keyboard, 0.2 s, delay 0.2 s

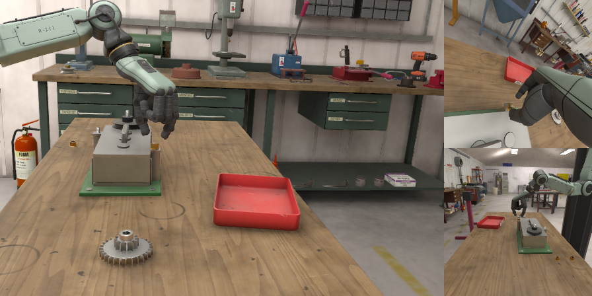R -138 236 991, 0 100 0, 91 0 -41, 16, tips 19 31 148, 20 82 150, 8 52 89, -14 49 80. Base. Camera 364, 1 26 96, 100 -6 0

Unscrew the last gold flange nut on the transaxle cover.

> f5 e1
